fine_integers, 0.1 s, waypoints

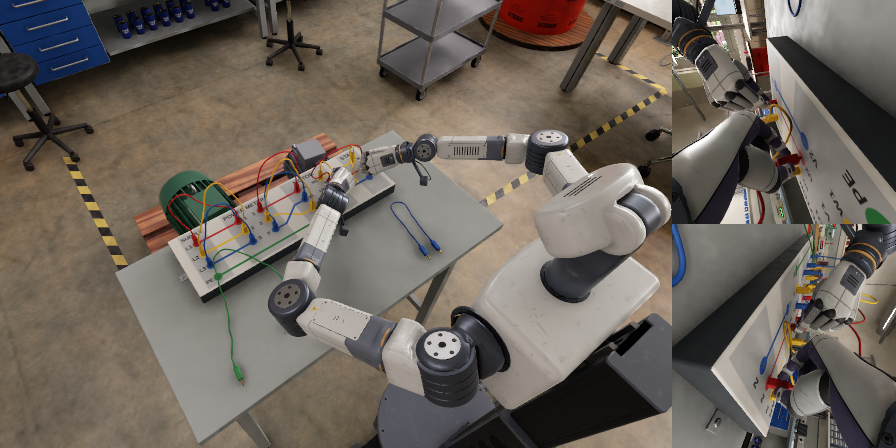R 713 -134 65, 78 5 -63, -2 100 5, 0, tips 13 37 123, 16 58 124, 7 45 62, -10 43 56, -22 42 51. L 710 1 67, 82 1 -57, -1 100 2, 0, tips 13 -36 124, 16 -58 125, 7 -45 63, -11 -43 56, -22 -42 51. Base. Camera 6 508 1043, 47 -36 -81, -58 -81 2
71313,-13391,6535,-7,22528,687,0,1279,3712,12294,1585,5850,12443,697,4511,6239,-1030,4329,5581,-2180,4217,5106,71050,136,6737,6,21813,208,17,1341,-3647,12350,1585,-5789,12493,659,-4540,6297,-1058,-4306,5576,-2188,-4218,5097,0,0,0

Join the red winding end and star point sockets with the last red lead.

71690,-13906,4405,-38,22763,536,0,1947,6889,10704,2305,2626,10737,689,4520,6246,-974,4207,5601,-2129,4109,5114,71524,765,4303,18,22071,450,0,2007,-7034,10558,2287,-2479,10592,651,-4462,6352,-1080,-4323,5534,-2113,-4137,5162,4,54,4
